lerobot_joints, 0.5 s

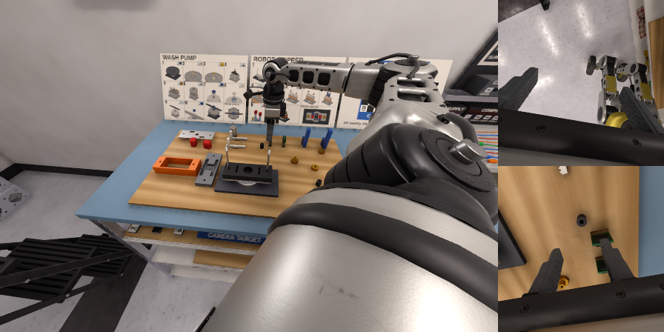R joints 109 88 -113 91 -89 86 -30, 367 -521 89, 0 1 -100, 55 -83 -1, 51. L joints 14 120 12 114 128 -101 27, 288 365 328, 0 0 -100, 0 -100 0, 110. Torso joints 384. Base. Head -51 45. Camera 92 -63 440, 45 -55 -70, -77 -63 0
{"right_j1.pos": 108.6, "right_j2.pos": 87.9, "right_j3.pos": -113.0, "right_j4.pos": 91.2, "right_j5.pos": -88.8, "right_j6.pos": 85.8, "right_j7.pos": -30.3, "right_grip.pos": 47, "left_j1.pos": 14.4, "left_j2.pos": 119.6, "left_j3.pos": 12.4, "left_j4.pos": 113.8, "left_j5.pos": 128.4, "left_j6.pos": -101.1, "left_j7.pos": 27.2, "left_grip.pos": 100, "t1.pos": 383.8, "forward.pos": 0.0, "left.pos": 0.0, "turn_left.pos": 0.0, "pan.pos": -50.7, "tilt.pos": 44.7}

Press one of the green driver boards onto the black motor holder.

{"right_j1.pos": 107.0, "right_j2.pos": 85.8, "right_j3.pos": -112.6, "right_j4.pos": 82.9, "right_j5.pos": -88.0, "right_j6.pos": 84.6, "right_j7.pos": -36.7, "right_grip.pos": 47, "left_j1.pos": 14.3, "left_j2.pos": 119.6, "left_j3.pos": 12.5, "left_j4.pos": 113.8, "left_j5.pos": 128.4, "left_j6.pos": -101.1, "left_j7.pos": 27.3, "left_grip.pos": 100, "t1.pos": 383.8, "forward.pos": -0.1, "left.pos": 0.0, "turn_left.pos": 0.0, "pan.pos": -50.7, "tilt.pos": 44.7}
